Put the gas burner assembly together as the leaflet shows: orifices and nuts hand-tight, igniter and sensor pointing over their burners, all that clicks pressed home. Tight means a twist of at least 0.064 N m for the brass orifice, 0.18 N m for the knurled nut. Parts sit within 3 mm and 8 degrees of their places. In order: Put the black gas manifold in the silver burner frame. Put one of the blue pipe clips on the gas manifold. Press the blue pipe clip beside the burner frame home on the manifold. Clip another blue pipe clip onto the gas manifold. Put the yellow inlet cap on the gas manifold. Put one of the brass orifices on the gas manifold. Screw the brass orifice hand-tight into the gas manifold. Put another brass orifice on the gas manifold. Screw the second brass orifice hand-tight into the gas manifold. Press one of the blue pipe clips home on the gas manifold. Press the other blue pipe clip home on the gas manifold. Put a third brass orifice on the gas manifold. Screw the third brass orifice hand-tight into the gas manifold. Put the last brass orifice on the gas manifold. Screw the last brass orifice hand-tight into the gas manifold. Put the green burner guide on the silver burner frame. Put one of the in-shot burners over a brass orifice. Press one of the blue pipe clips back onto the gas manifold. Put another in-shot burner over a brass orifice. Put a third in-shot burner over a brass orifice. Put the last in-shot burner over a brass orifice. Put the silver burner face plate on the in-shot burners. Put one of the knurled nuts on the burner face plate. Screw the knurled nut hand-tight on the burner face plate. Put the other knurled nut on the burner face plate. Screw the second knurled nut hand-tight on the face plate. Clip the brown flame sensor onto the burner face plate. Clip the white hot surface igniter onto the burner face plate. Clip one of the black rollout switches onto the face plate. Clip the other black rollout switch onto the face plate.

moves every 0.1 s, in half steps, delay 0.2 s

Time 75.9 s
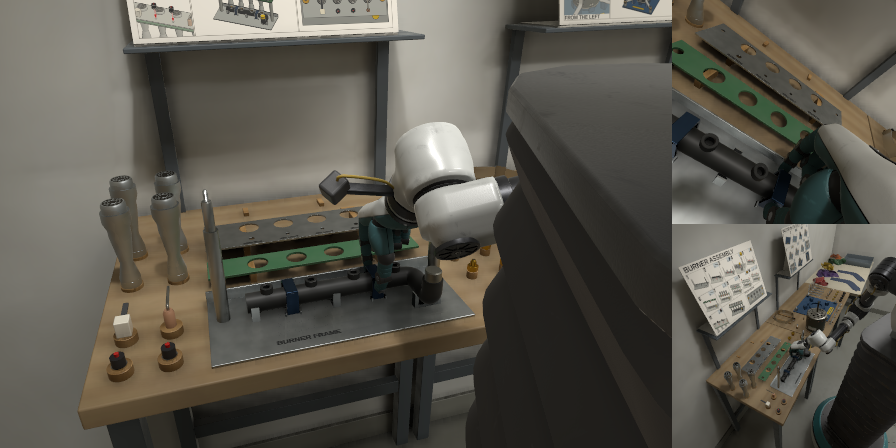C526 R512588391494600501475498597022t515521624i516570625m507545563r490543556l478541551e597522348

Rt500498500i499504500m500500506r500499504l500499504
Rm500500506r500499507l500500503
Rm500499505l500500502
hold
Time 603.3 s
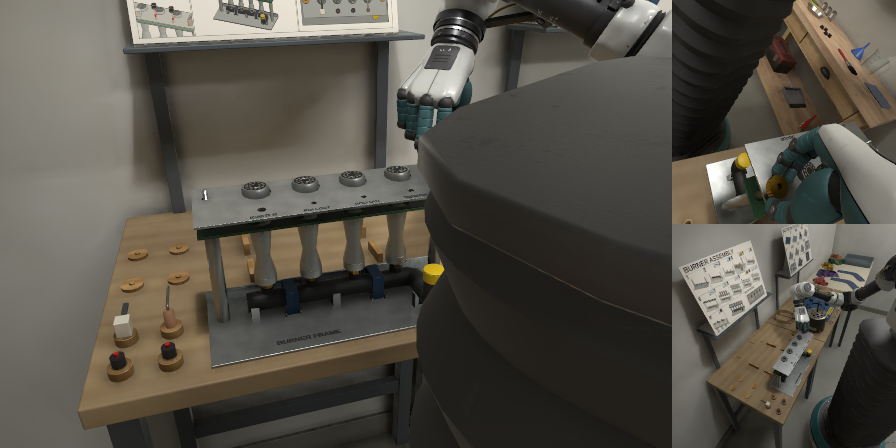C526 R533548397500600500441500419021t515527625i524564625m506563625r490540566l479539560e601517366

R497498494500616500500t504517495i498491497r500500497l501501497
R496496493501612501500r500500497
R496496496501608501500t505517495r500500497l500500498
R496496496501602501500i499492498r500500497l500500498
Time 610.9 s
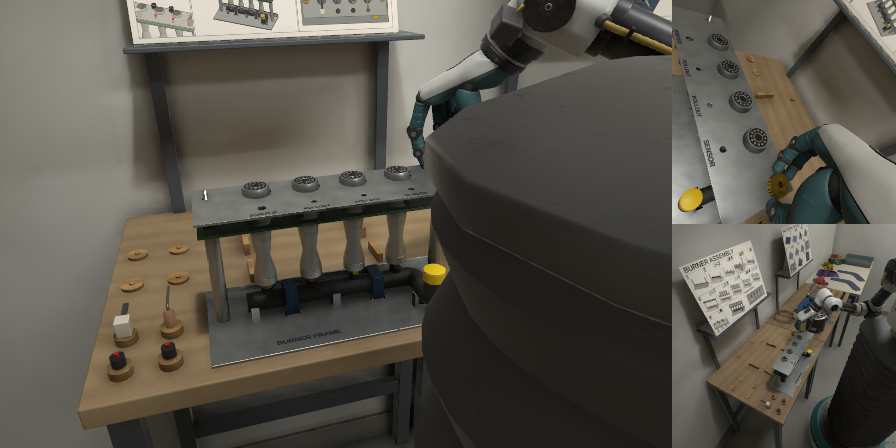C526 R534548397500600501418500557026t514526624i524567625m506567625r490540559l478539554e617524342

R496498499497392500500m500501500
R496496502497388500500
R496496502499384501500r500500502l500500501
R494496500499380501500
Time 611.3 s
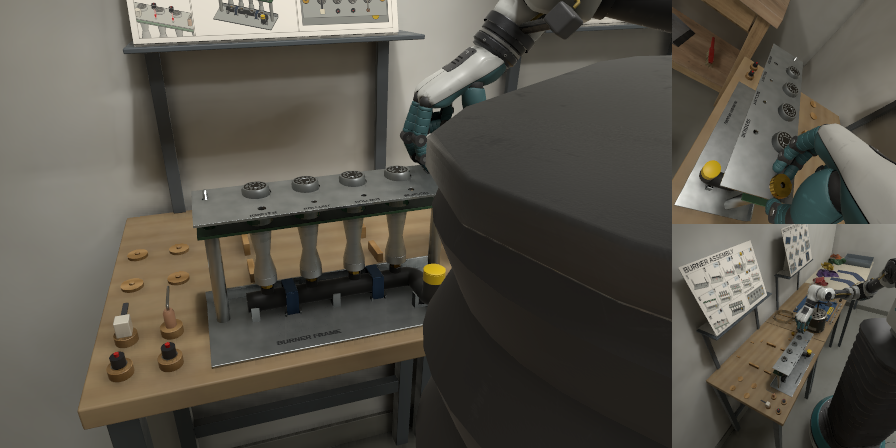C526 R534548396501600501401501487027t515526624i524568625m506568625r490540563l479538556e624509361

R494496497499384501500t500504500i499495500m500495500r500500503l500501503
R494496497497422500500
R497496497499474499500i500494500m500495500
R500498497499540499500i500498500m500499500
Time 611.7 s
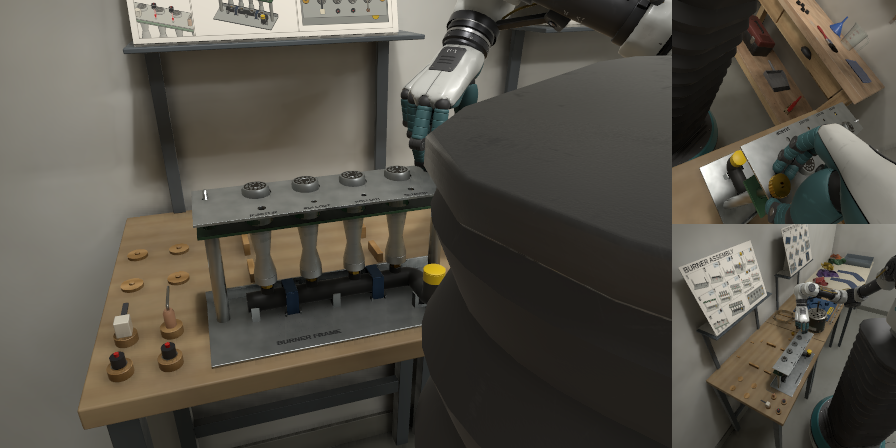C526 R533548397500600501438500421025t515527624i524567626m506567625r490540565l479539558e603516366

R503498497500588500500t501509498i499495498m500497498r500501498l500500498
R503498497500612500500t502516495i498493497m499494497r500500497
R501498496500618500500t503517495i498491497m499492497r500500497l501500497
R497496497501616501500r500500497
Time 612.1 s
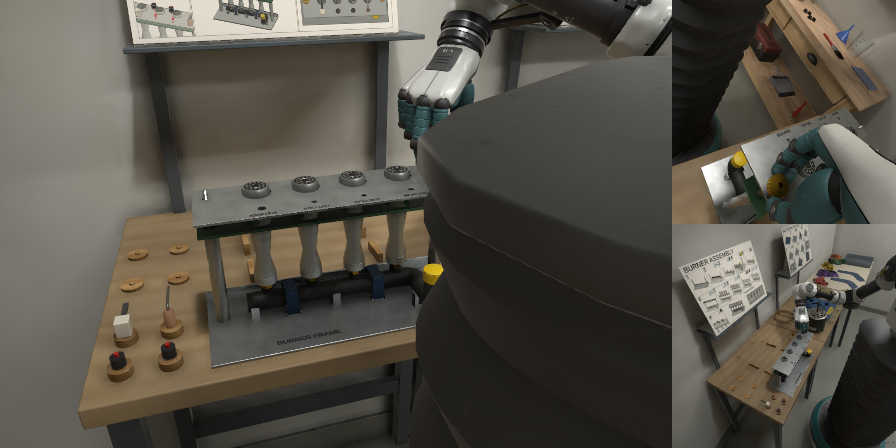C526 R533548397500600500429500430020t514528624i524564626m506564625r490540566l479539559e607515366

R496496496501614501500t503514496r500500497l501501498
R496496496501608501500r500500497l500500498
R497496497501602501500r500500497l500500498
R496496499501596501500
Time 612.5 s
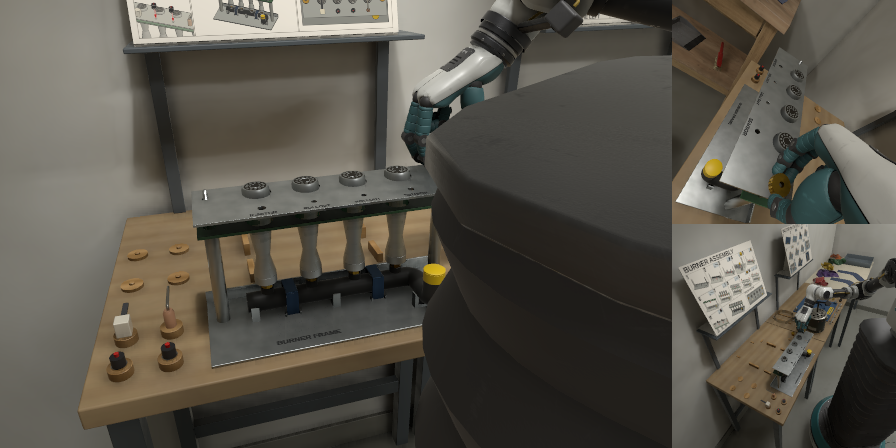C526 R534548396501600500400501499018t515531624i523564625m506564625r490540562l479540556e625509359

R496496499501594501500r500501497l500501498
R496496499501594499500
R497496497500576497500t501508498i499495499m500496499r500500499l500500499
R497496497500542497500t500501500i500499500m500499500r500499501l500499501
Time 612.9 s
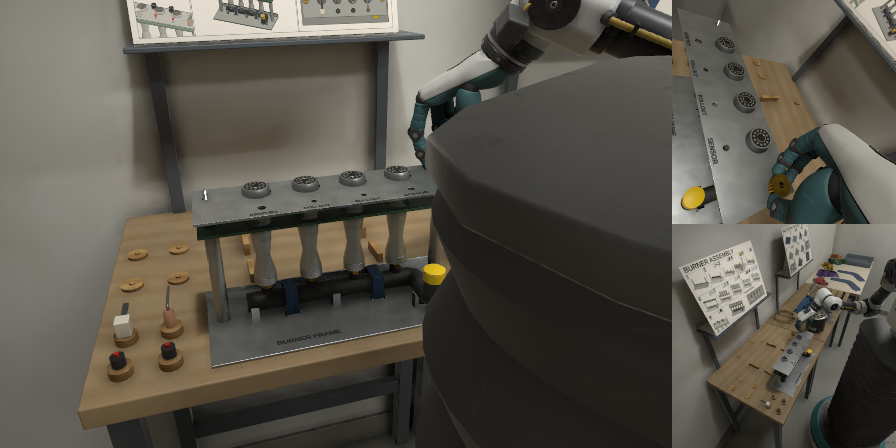C526 R533548396499600500420499560018t515530624i523563625m506563625r490540559l479540554e613527337

Rt501498500i500502500m500502500
R500498500t501497500i500504500m500503500r500500501
hold
Rm500502500
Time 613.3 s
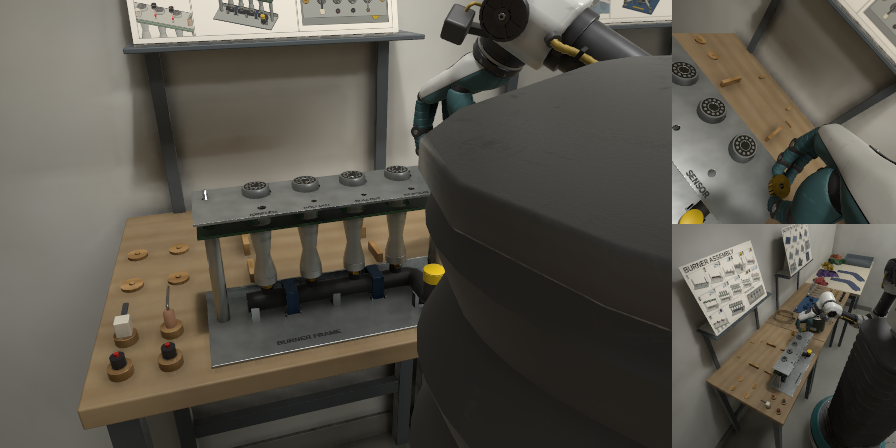C526 R533548396500600500444500583020t514529624i524564626m506565626r491540559l478540554e597534324

Rt500499500i500501500r500500502l500500502
Rr500500504l500500504
Rt501499501m501501500
R497498500500484500500r499501503l501499502
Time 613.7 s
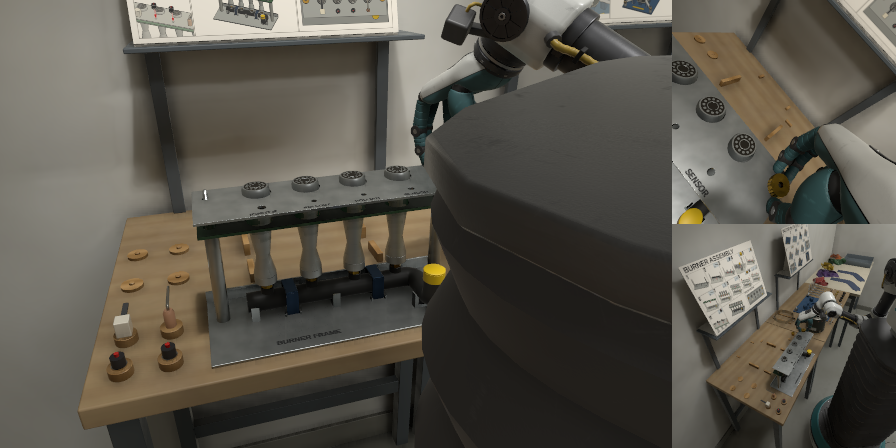C526 R533548396500600500444500583025t514527624i523568626m506567626r491540560l478539554e596534324

R497498500500454500500t501499500r500500502l500500502
R499498499500426500500r500500502l500500502
R501498499500410500500r500500502
R500498497499406501500
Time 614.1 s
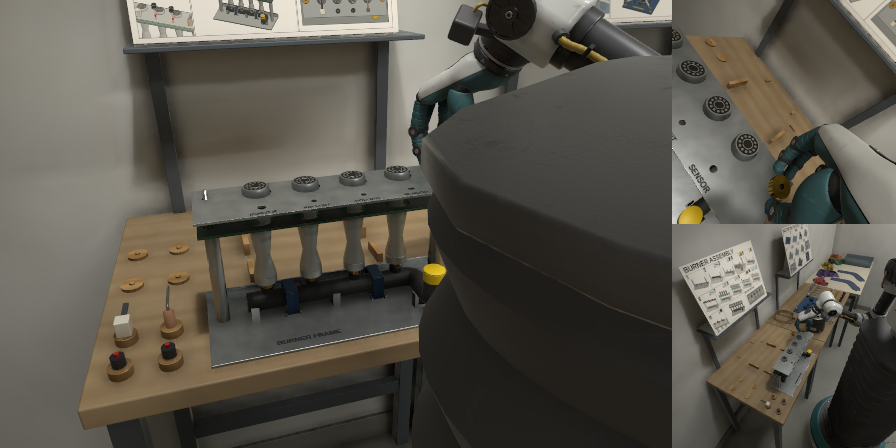C526 R533548396500600500434500576027t515526625i523568626m506568626r490540564l479539558e602532328

R497496497499404501500
R494496497499400501500
R494498500499394501500
R494498500499388501500
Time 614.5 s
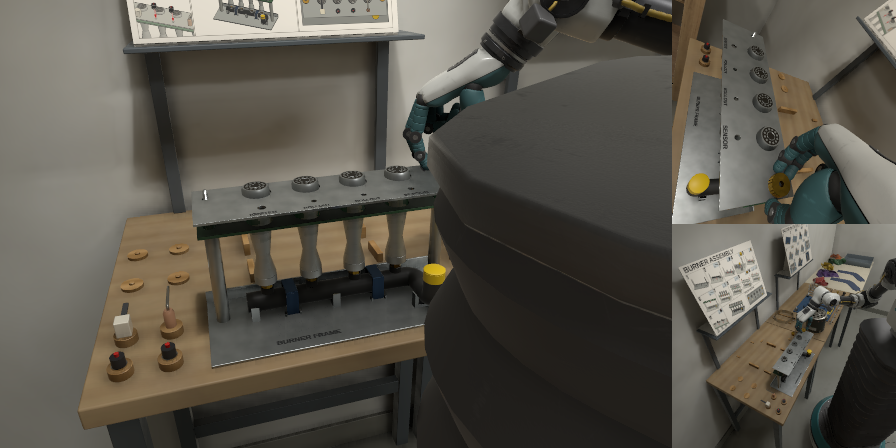C526 R534548396501600501403500524027t515525624i523568626m506568625r490540566l478539560e624515352

R496496499499386501500
R496496499499382501500
R496496499499380499500t500503500i500496500m500497500
R497496497499414499500t500504500i500494500m500495500
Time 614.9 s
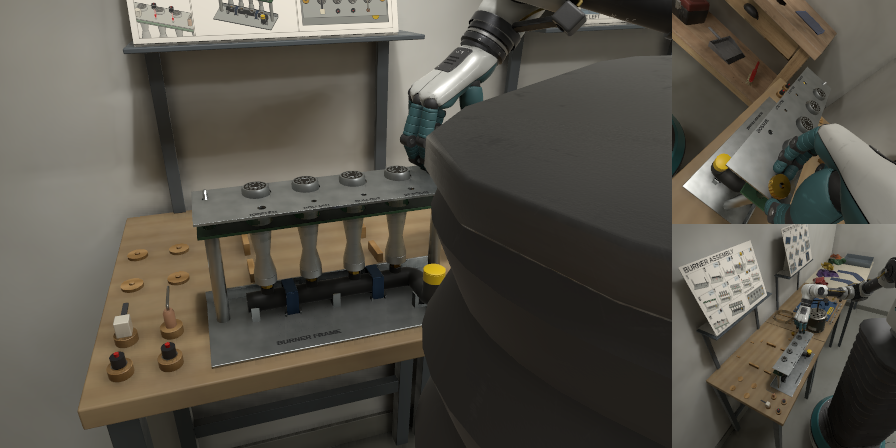C526 R533549396500600501411501454027t515525624i523568626m506568625r490540566l478539560e617511364

R497496497499462499500t500504500i500494500m500495500
R500496497499528499500t500501500i500498500m500499500
R501498499500580500500t500507498i499496498m500498498r500500499l501500499
R503498497500610500500t501515496i499493497m499495497r500500497l501500497
